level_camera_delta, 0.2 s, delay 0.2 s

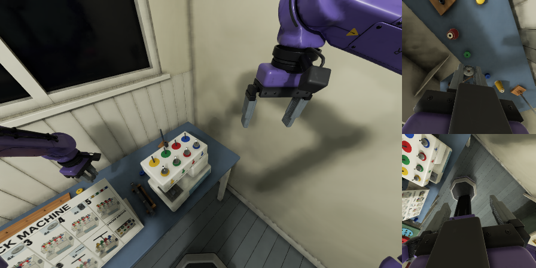R 160 199 261, 0 100 0, 100 0 3, 94. L -493 553 309, 0 100 1, 4 -1 100, 26. Base. Camera 1466, 0 68 73, 100 0 0

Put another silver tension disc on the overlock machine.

R500500500500500500500 L597448545500505500474 B500500500
